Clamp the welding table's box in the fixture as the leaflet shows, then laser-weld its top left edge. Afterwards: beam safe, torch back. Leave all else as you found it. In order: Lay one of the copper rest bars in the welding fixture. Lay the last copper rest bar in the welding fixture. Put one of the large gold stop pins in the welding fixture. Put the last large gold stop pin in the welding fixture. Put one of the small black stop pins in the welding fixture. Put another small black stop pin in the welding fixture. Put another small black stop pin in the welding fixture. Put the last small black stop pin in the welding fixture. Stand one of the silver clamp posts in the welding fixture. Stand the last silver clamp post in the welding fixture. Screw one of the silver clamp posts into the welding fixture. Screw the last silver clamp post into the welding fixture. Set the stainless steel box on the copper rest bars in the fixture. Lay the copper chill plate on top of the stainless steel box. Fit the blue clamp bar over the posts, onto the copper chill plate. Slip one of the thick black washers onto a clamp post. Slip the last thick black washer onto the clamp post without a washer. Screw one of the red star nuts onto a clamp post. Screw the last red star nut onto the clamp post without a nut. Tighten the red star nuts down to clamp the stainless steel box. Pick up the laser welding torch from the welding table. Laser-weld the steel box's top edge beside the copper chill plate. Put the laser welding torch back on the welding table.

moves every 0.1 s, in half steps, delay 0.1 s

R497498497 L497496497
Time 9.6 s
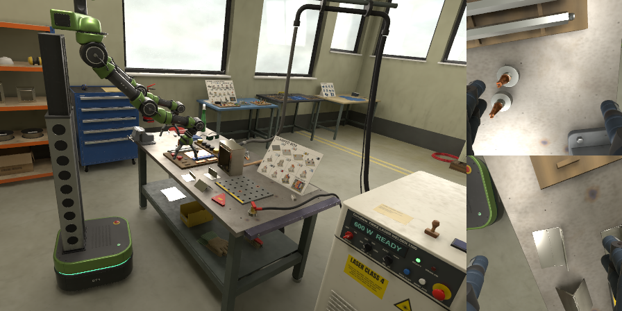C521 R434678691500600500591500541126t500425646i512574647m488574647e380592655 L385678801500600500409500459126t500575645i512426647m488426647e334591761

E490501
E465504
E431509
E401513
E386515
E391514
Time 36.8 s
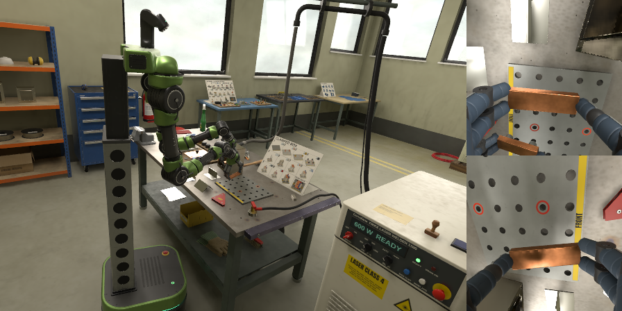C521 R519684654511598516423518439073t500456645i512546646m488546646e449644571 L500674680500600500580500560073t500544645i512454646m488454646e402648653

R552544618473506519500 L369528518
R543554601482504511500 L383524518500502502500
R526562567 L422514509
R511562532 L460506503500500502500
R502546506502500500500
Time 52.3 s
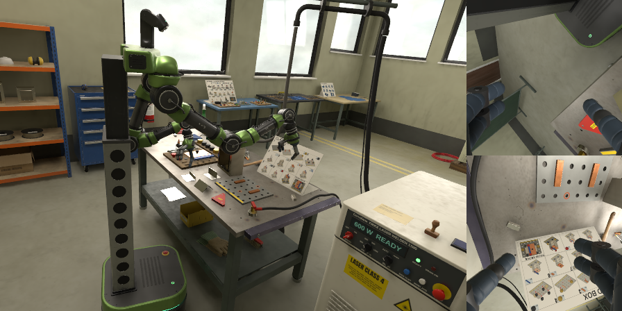C521 R588631626498593536424476560067t500458646i512542647m488542647e503604583 L441664638496569427550564558089t500554645i512447647m488447647e358643638

R538456515455420483500
R538458513459426483500
R534460513462438485500
R524470509474456487500
R514482504484476491500
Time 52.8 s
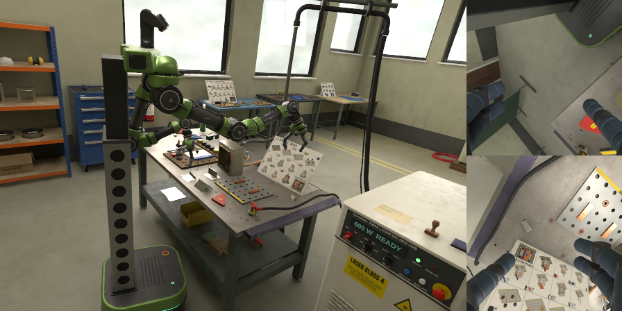C521 R596623629498600504401497515067t500458646i512542647m488542647e507591590 L441664638496569427550564558089t500554645i512447647m488447647e358643638

R504492500494490496500
hold
hold
hold
hold
hold
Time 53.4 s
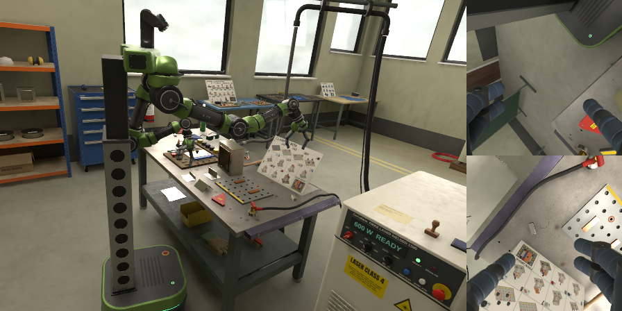C521 R598621629500600500400500508067t500458646i512542647m488542647e507590590 L441664638496569427550564558089t500554645i512447647m488447647e358643638

R496498498 B499504503
B497514513
B494529527
B492543540
B489553548
B488558552
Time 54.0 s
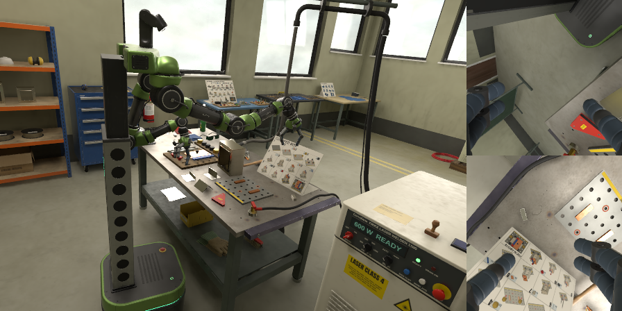C521 R587621656500600500400500500067t500458646i512542647m488542647e497590616 L430664652502569428545564562089t500554645i512447647m488447647e345643647

B487557552
B489550546
B491539536
B495525523
B498512512
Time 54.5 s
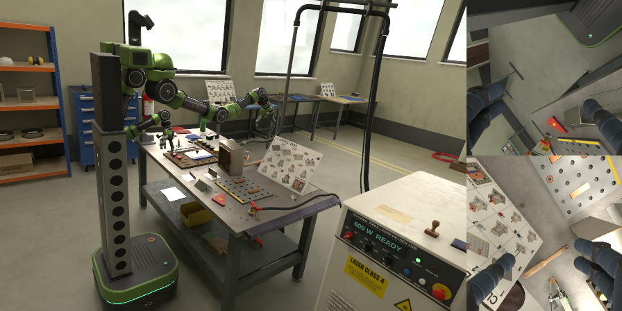C521 R557621708501600499401500484067t500458646i512542647m488542647e479591650 L403664679514568428535564568089t500554645i512447647m488447647e323643660

B501511511
B502522521
B502538535
B502551546
B502559552
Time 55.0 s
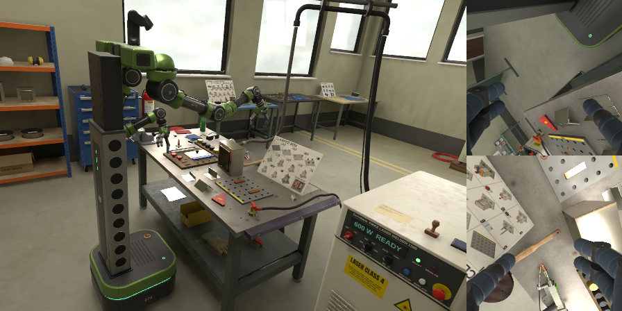C521 R546622731499600500403499476067t500458646i512542647m488542647e468590672 L395664690518569430529564571089t500554645i512447647m488447647e312643667

B502560553
B502554549
B502544541
B501531530
B501516516
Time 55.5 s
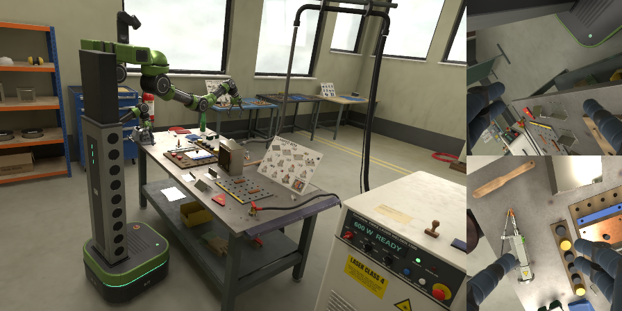C521 R506621783501600499408500460067t500458646i512542647m488542647e444591707 L364664717531568434517565574089t500554645i512447647m488447647e290643678

B502510510
B505516515
B510532528
B514545541
B516555549
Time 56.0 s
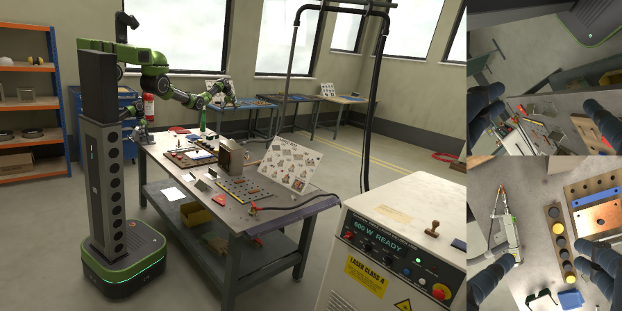C521 R493621800499600501411500454067t500458646i512542647m488542647e432590726 L355664725534570437511564576089t500554645i512447647m488447647e282643684

B517559552
B516556550
B514547543
B510535533
B506520519
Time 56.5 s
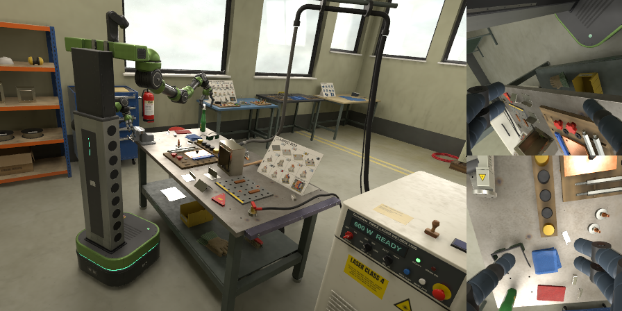C521 R445621849501600499421500439067t500458646i512542647m488542647e403591761 L323665751546568443499565576089t500554645i512447647m488447647e261642696

hold
hold
hold
hold
L494500503
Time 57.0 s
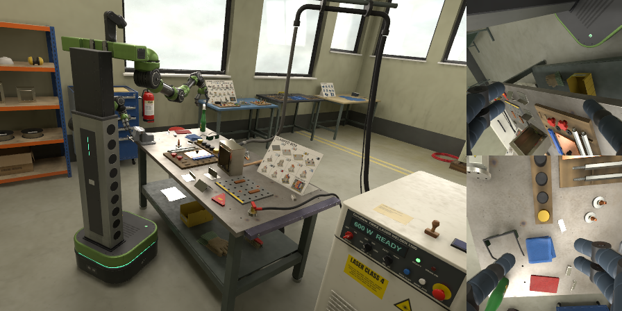C521 R441621852500600500422500438067t500458646i512542647m488542647e401590763 L321664752546569444497564577089t500554645i512447647m488447647e260643696

hold
hold
hold
hold
hold
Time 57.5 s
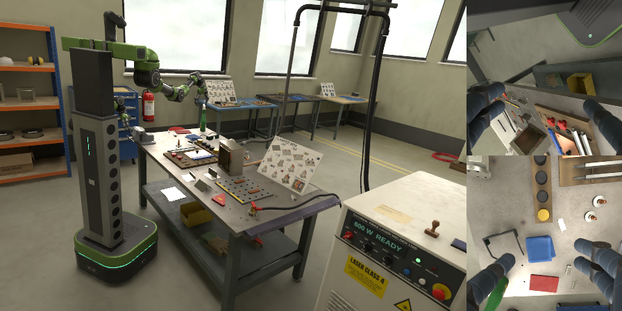C521 R440621853500600500422500438067t500458646i512542647m488542647e401590763 L320664753547569444497564576089t500554645i512447647m488447647e260643696

R500504497 L499504499
R499512499e501510501 L499514499e501516504
R499524499e501522501 L499526499e501528504
R497536497e500536503 L500538497e501544504
R500546497e501546501 L501546499e501550504
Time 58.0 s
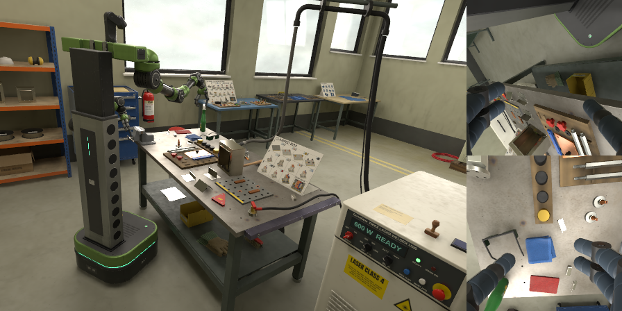C521 R440624853500600500422500438067t500458646i512542647m488542647e401594763 L320667753547569444497564576089t500554645i512447647m488447647e260646696

R500558497e500552500 L501558499e501554501
R500564497e500556500 L499566499e500554500
R499560499e500554500 L499562499e500554500
R497556497e500552500 L499556499e500554500
R497552497e500550500 L500552497e501554501
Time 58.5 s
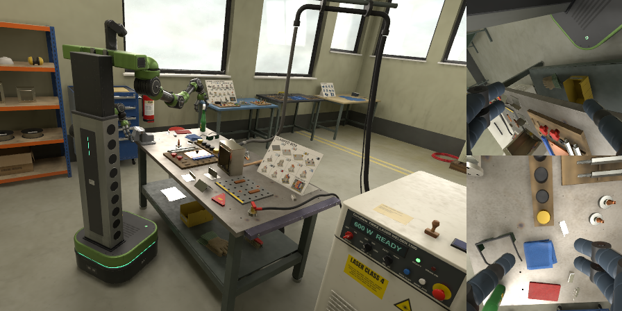C521 R440636853500600500422500438067t500458646i512542647m488542647e401606763 L320680753547569444497564576089t500554645i512447647m488447647e259657696

R499552496e500552500 L500552497e501554501
R500550497e501550501 L500552497e500554503
R500552497e501550501 L499552499e501554501
R500550497e501548501 L499550499e503554503
R500552497e501550501 L499552499e501554501
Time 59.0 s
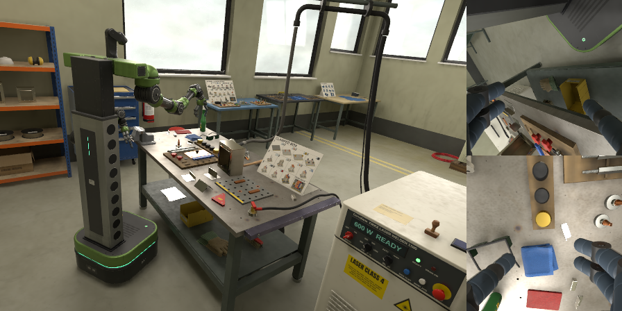C521 R440648853500600500422500438067t500458646i512542647m488542647e401617763 L320691753547569444497564577089t500554645i512447647m488447647e259668696

R500550497e501550501 L499552499e501554504
R500552497e501550501 L500554497e500554503
R499550499e501550501 L500552497e501554504
R499550499e501550501 L501552499e501556504
R499550499e501550501 L500550500e501556504
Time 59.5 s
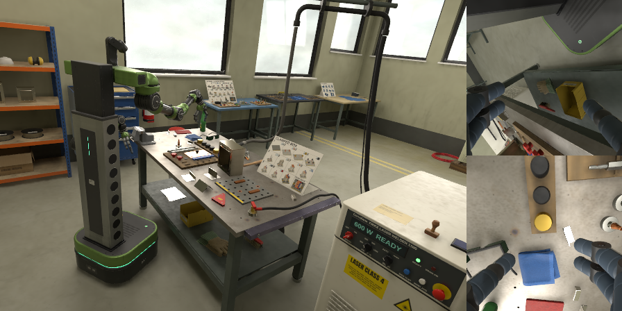C521 R440659853500600500422500438067t500458646i512542647m488542647e401628763 L320702753547569444497564576089t500554645i512447647m488447647e259679696

R500550497e501550501 L500550500e501556504
R500552497e500552500 L499552499e501554501
R500552497e500552500 L499554499e501554501
R500552497e500552500 L499554499e501554501
R499550499e501550501 L500552497e500554503
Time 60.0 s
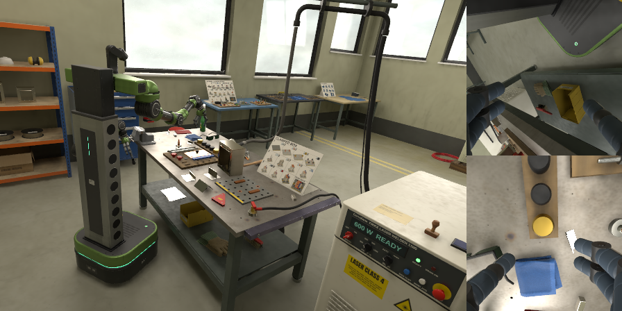C521 R440670853500600500422500438067t500458646i512542647m488542647e401639763 L320713753547569444497564577089t500554645i512447647m488447647e259691696

R499550499e501550501 L500550497e500554503
R499546499e500548503 L500546497e501556504
R500538497e500544503 L499538499e504556507
R500526497e500532503 L500528500e504542507
hold
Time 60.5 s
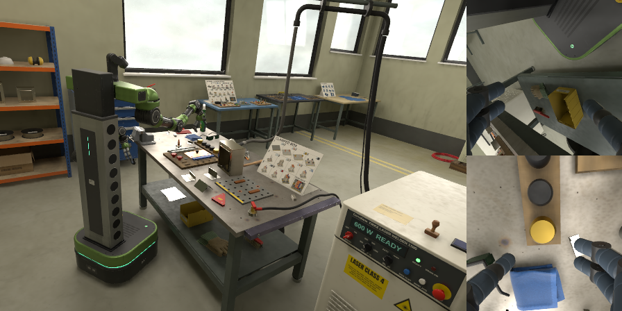C521 R440680853500600500422500438067t500458646i512542647m488542647e401649763 L320723753547569444497564577089t500554645i512447647m488447647e260702696

hold
hold
R492520500500498500500
R487540501501496501500
R486552500
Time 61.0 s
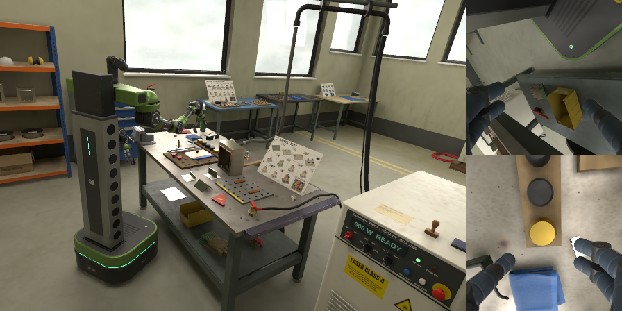C521 R440682853500600500422500437067t500458646i512542647m488542647e400651763 L320724753547569444497564577089t500554645i512447647m488447647e260703697

R492546500
R496530499
hold
hold
hold
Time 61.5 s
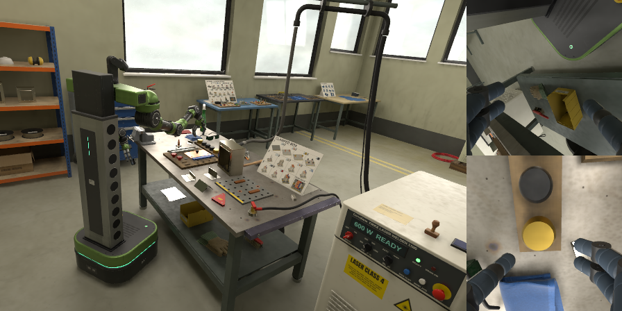C521 R438690854500600500423500436067t500458646i512542647m488542647e400654762 L320724753547569444497564577089t500554645i512447647m488447647e260703697

hold
R514516494
R527532490
R527548490
R516552493
R504552496
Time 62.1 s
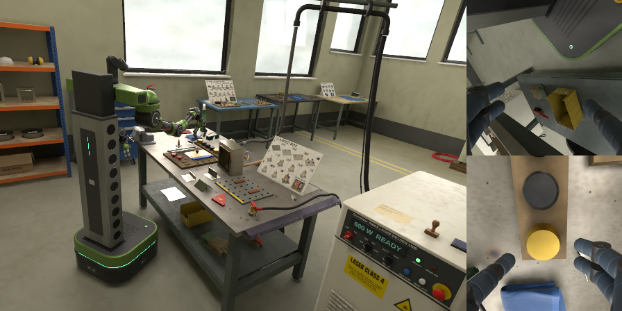C521 R442695853500600500423500436067t500458646i512542647m488542647e401656761 L320724753547569444497564577089t500554645i512447647m488447647e260703697

R500550497
R500536497
hold
hold
hold
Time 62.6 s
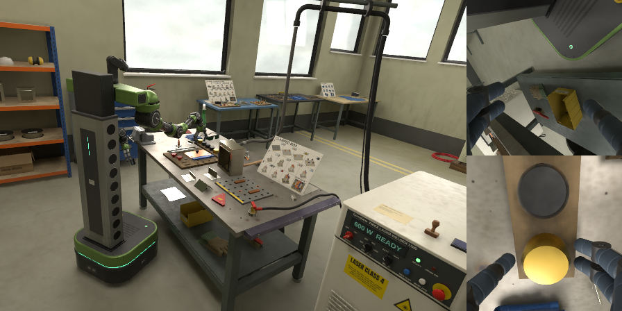C521 R442703853500600500423500436067t500458646i512542647m488542647e401658760 L320724753547569444497564577089t500554645i512447647m488447647e260703697

hold
Rt500504500i500496500m500496500
Rt500505500i500495500m500495500
Rt500505500i500495500m500495500
Rt500505500i500495500m500495500
Rt500505500i500495500m500495500
Rt500505500i500495500m500495500
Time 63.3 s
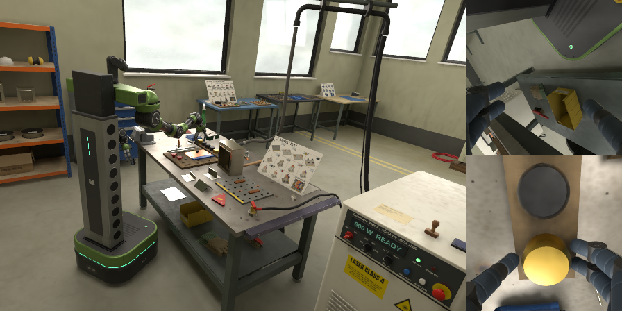C521 R442703853500600500423500436055t500464646i512536647m488536647e401658760 L320724753547569444497564577089t500554645i512447647m488447647e260703697

Rt500505500i500495500m500495500
Rt500505500i500495500m500499500
Rt500506499i500496499m500495499
Rt500519494i500486496m500485496
Rt500530488i500476493m500475493
Rt500533486i500473492m500472492
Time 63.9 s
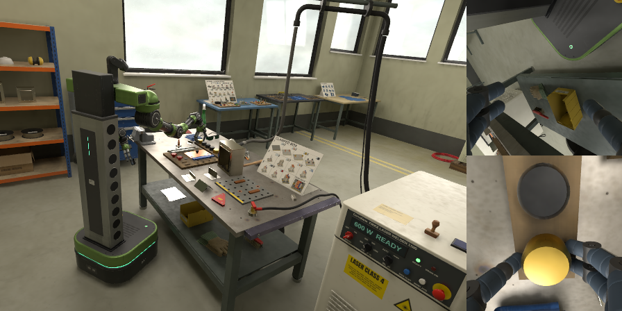C521 R442704853500600500423500436044t500470645i512531646m488532646e401658760 L320724753547569444497564576089t500554645i512447647m488447647e260703697

R499492499t500533486i500473492m500472491
R499462496m500471491
R504430493500502500500i500472491
R530400476503516508500
R561394453507532521500
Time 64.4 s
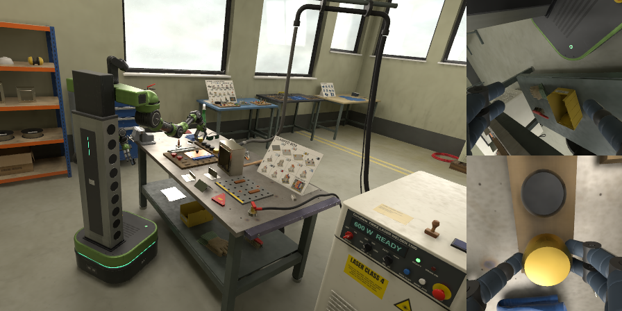C521 R443696852499600500422499438044t500471645i512531646m488532646e402656760 L320724753547569444497564576089t500554645i512447647m488447647e260703696

R595408428510550535500
R615430414513562544500 L500500497
R627450404514570548500
R629464400515576550500
R627468401517578548500
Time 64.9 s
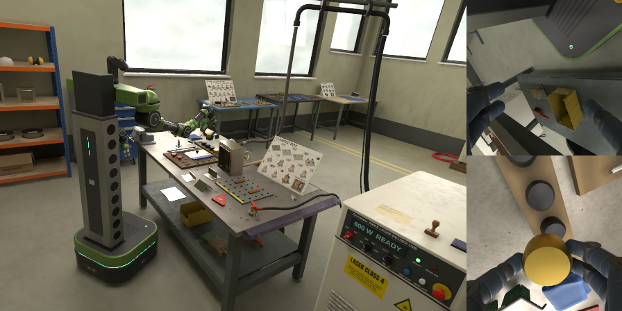C521 R465682835473595516406477475044t500471645i512531646m488532646e420653753 L320724753547569444497564576089t500554645i512447647m488447647e260703696

R623470403515578547500
R622470404517578545500
R620470403515580544500
R619470404514582542500
R618470403514582542500
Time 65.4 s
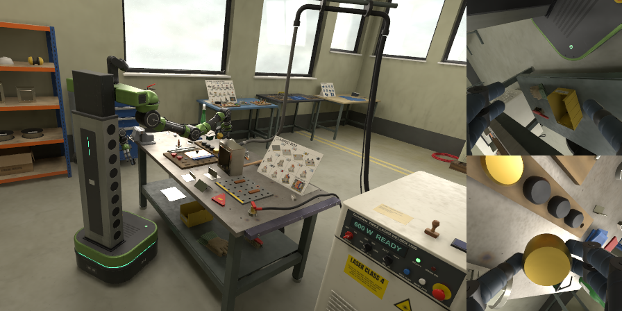C521 R491676816462580547419447524044t500471645i512531646m488532646e438651739 L320724753547569444497564577089t500554645i512447647m488447647e260702696

R616470404514582540500
R615470403513582538500
R613468404513582538500
R610468401511584537500
R609470400511584537500
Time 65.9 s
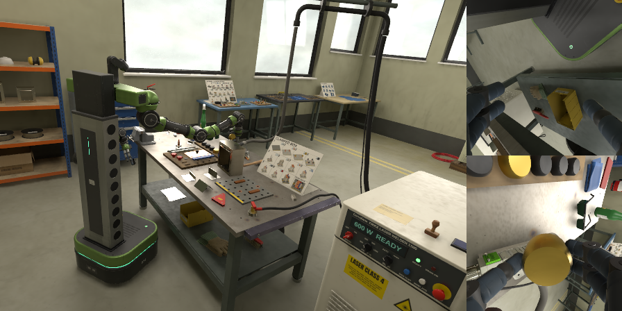C521 R516671797478564573463425555044t500471645i512531646m488532646e451648724 L320724753546569444497564577089t500554645i512447647m488447647e260703696

R608470398510586535500
R605472398508586534500
R601474397508586534500
R595478397507586533500
R591480396507586533500
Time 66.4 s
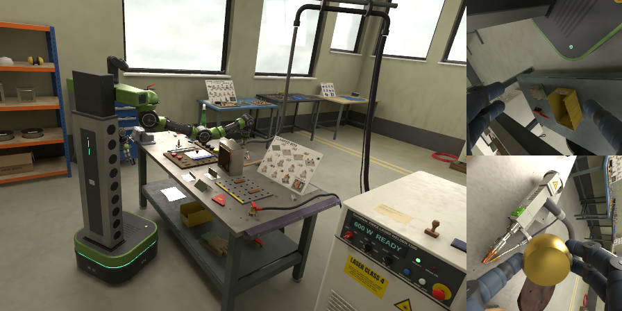C521 R540666776512558581519419555044t500471645i512531646m488532646e458643712 L320724753546569444497564577089t500554645i512447647m488447647e260703696

R584482394504588533500
R579486393503588531500
R571486393504588530500
R562490393503588528500
R553492394503588528500
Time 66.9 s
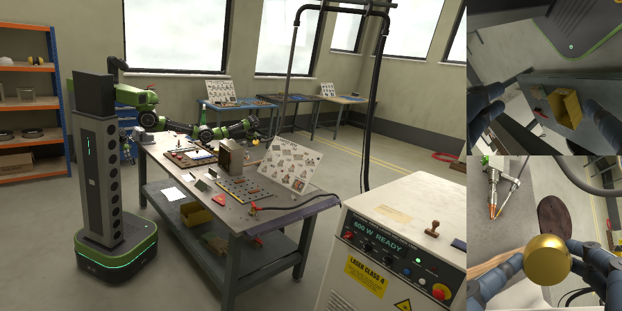C521 R558664754546562563564428525044t500471645i512531646m488532646e462640702 L320724753546569444497564577089t500554645i512447647m488447647e260703696

R545494395503588528500
R537496395504590527500
R528498398504590524500
R517500398504590524500
R509504401504590524500
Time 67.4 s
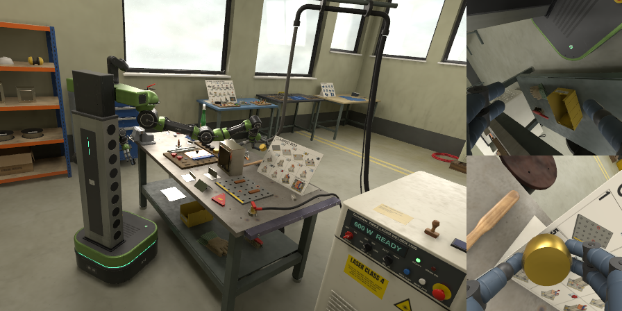C521 R567665731563572528578442475044t500471645i512531646m488532646e464640696 L320724753546569444497564577089t500554645i512447647m488447647e260703696

R497506404507590524500
R487510405508590523500
R478512409510590521500
R469514412513590521500
R459518416514590520500
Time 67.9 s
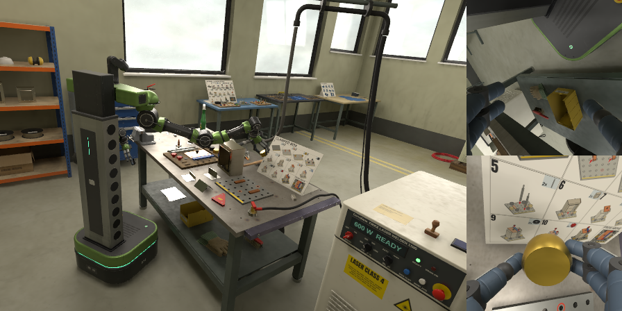C521 R565668711556582493553457427044t500471645i512531646m488532646e463646692 L320724753546569444497564577089t500554645i512447647m488447647e260703696

R451520422517590520500
R439524428518590518500
R432528432521588518500
R425532439524588518500
R418534443527588518500
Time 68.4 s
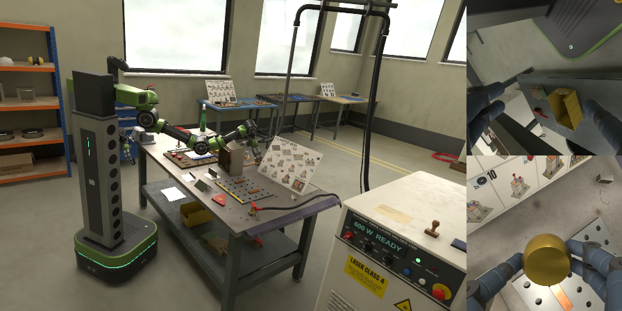C521 R552675695533591475502473404044t500471645i512531646m488532646e458658686 L320724753546569444497564577089t500554645i512447647m488447647e260703696

R411536450530588518500
R404540455531586517500
R397544459535584516500
R394548464537582514500
R398550469535574513500
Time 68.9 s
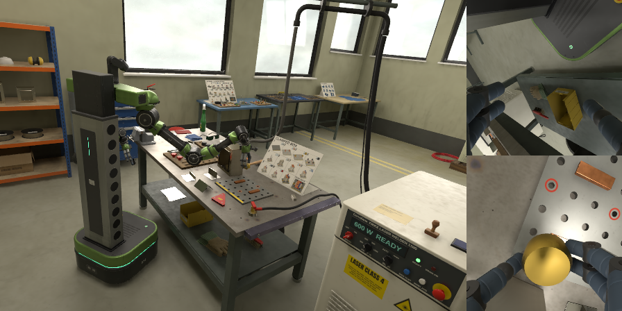C521 R532684686508599486445493417044t500471645i512531646m488532646e446676680 L320724753546569444497564577089t500554645i512447647m488447647e260703696

R410554477531562511500t500531487
R436562484521542507500
R463566491511522506500
R486548497
hold
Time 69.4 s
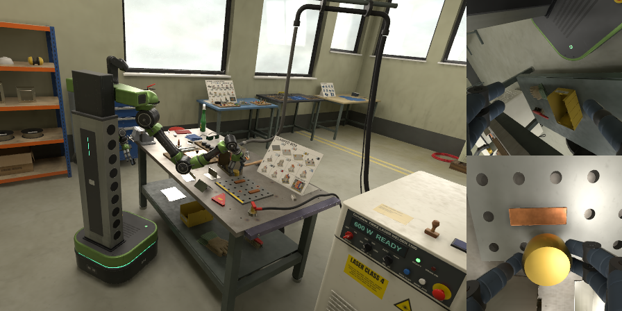C521 R520698683500600500423500436044t500471645i512531646m488532646e433688677 L320724753546569444497564577089t500554645i512447647m488447647e260703697

R497502500
R497496500500500500500
R496494499
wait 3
R497492500
R496492501
hold
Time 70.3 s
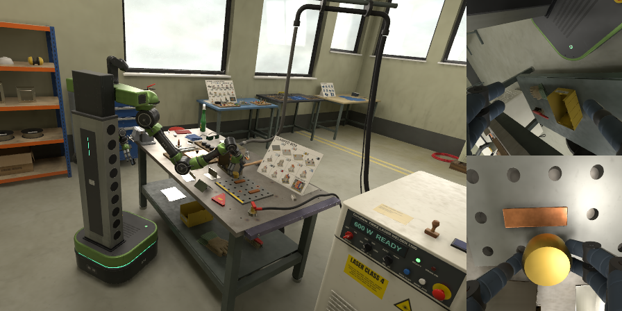C521 R520699683500600500423500436044t500471645i512531646m488532646e433688677 L320724753546569444497564577089t500554645i512447647m488447647e260703697

hold
hold
R490500496
R483506494501502501500
R479512493
R479514496500502503500
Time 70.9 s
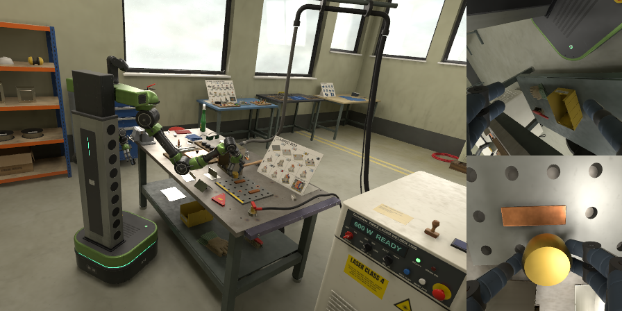C521 R518700683500600500423500436044t500471645i512531646m488532646e431689677 L320724753546569444497564577089t500554645i512447647m488447647e260703697

R484514496
R492514497
R496516499
R499514499
R497508500
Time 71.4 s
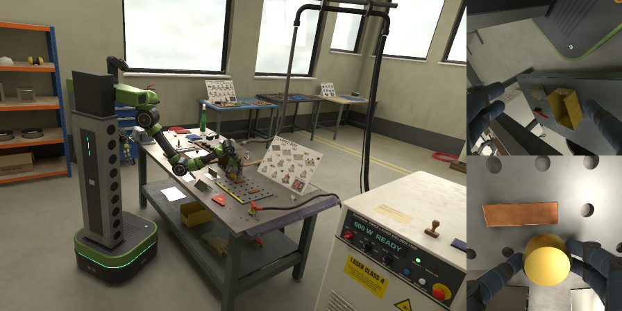C521 R516704683498600500423499437044t500471645i512531646m488532646e429691677 L320724753546569444497564577089t500554645i512447647m488447647e260703697

hold
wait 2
R499498499t500524492i500478494m500478494
Rt500508498i500492499m500492499
Rt500499500i500501500m500501500
Rt500498500i500502500m500502500
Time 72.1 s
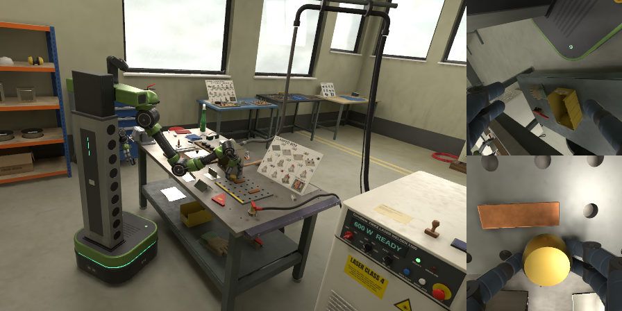C521 R516705683499600500423499437045t500470645i512532647m488532647e428692677 L320724753547569444497564577089t500554645i512447647m488447647e260703697

Rt500498500i500503500m500503500
Rt500497500i500504500m500504500
Rt500489500i500509500m500509500
Rt500491501i500507500m500506500
hold
Rt500498500i500501500
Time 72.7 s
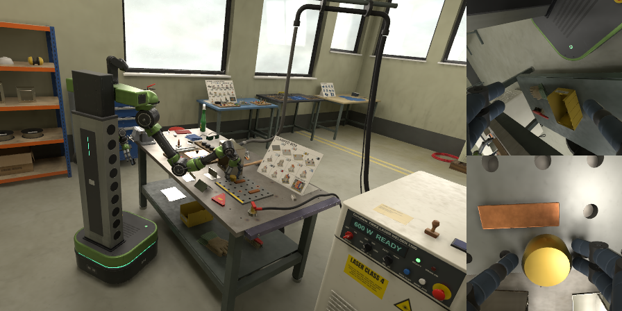C521 R516705683499600500423499437065t500459645i512541647m488541647e429691677 L320724753546569444497564577089t500554645i512447647m488447647e260703697

Rt500499500
hold
R497492500
R500464500
R511434503500498500500
R551420517499494501500
R592424536499488504500
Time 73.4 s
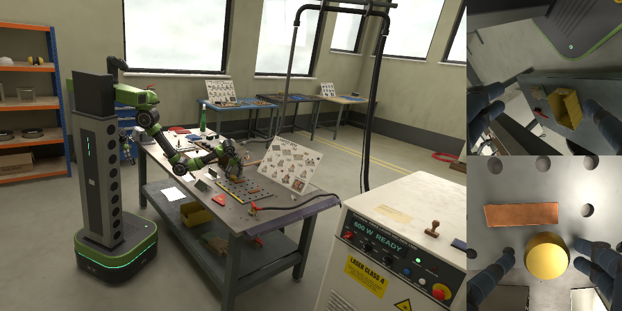C521 R517699683498600500423499436067t500458646i512541647m488541647e434688677 L320724753546569444497564577089t500554645i512447647m488447647e260703697

R623432553499484504500
R631432567499482504500
R624430579501480501500
R613424591503480500500
R595422603507478496500
